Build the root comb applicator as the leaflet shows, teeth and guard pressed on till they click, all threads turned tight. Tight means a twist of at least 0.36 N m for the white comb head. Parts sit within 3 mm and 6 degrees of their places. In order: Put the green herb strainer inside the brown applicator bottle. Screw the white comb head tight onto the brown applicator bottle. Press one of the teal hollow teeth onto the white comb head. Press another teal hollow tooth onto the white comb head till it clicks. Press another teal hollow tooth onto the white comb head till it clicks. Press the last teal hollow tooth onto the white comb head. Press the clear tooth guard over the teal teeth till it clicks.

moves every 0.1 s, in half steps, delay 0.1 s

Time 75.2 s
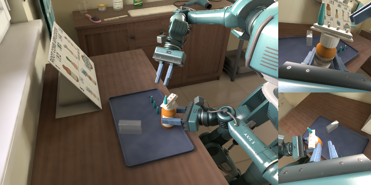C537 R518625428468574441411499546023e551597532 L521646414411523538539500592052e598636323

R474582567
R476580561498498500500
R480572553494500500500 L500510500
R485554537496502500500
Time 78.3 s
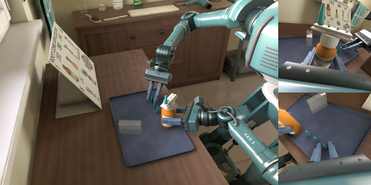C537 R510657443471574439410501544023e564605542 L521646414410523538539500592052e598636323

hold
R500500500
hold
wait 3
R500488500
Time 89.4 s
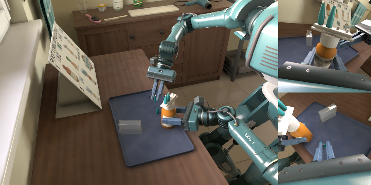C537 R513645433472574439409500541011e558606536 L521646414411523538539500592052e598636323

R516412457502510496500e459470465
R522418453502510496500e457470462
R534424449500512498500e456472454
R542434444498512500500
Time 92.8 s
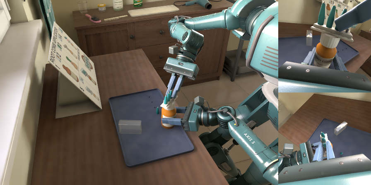C537 R525626411460570441417500556011e544603518 L521646414411523538539500592052e598636323

R500522502
R500508502
R500498502
R500490502
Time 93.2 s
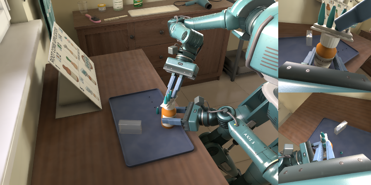C537 R525626411462573443417500556011e544603517 L521646414411523538539500592052e598636323

hold
hold
R500488500500500502512
hold
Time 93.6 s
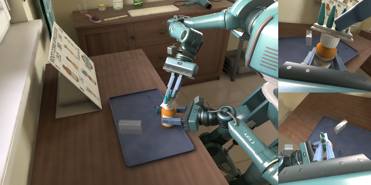C537 R525626412463574444417500556012e543602516 L521646415411523539540500592052e598636323

hold
R498504500
hold
hold
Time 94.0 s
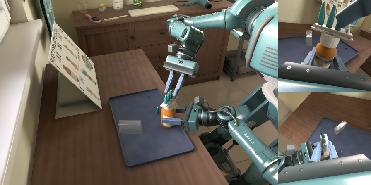C537 R525625412462574444417500556023e543601516 L521646414411523538539500592052e598636323

hold
R504492506
R509484516500498500500
R511476530500492500500
R510478542500482498500
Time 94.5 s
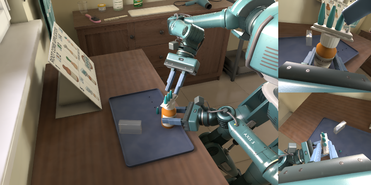C537 R527622414463574444417500555023e543601517 L521646414411523538540500592052e598636323

R504486546500472498500
R498500544502466498500e536484563
R489514538502464498500e532488547
R483522533500464498500
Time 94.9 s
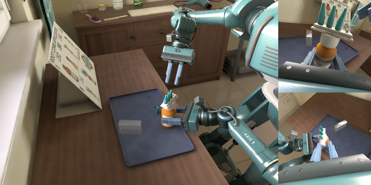C537 R527620423476575438407500537023e549597529 L521646414411523538540500592052e598636323

R479534525498464500500
R475544519498464500500
R472552513498464500500
R472556509496462500500
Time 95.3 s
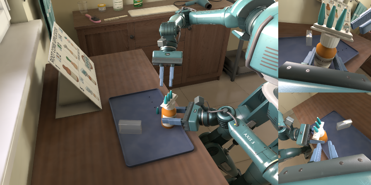C537 R523628428494574433401502511023e554599535 L521646414411523538539500592052e598636323

R474560503496462500500
R476560499494464502500
R480556497494468502500
R482550497494470502500
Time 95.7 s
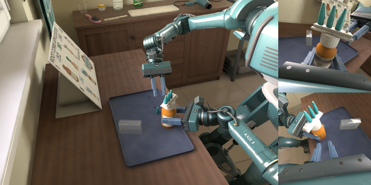C537 R517640428512571430401501484023e553605531 L521646414411523538539500592052e598636323

R486538495494478502500
R492524496496486502500
R496510498
hold
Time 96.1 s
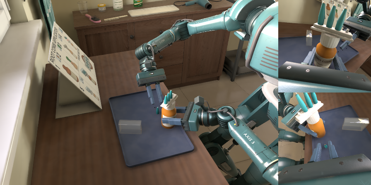C537 R515647428522568430404500470023e551610525 L521646414411523538539500592052e598636323

hold
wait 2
R500510498
R502520496500498500500
R504534492
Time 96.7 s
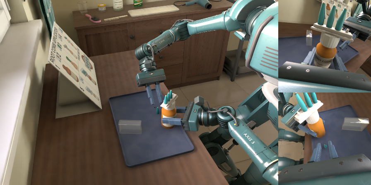C537 R515648427521568430404500471023e551610525 L521646414411523538539500592052e598636323

R504540492
R502536492
R502526494
R502514496
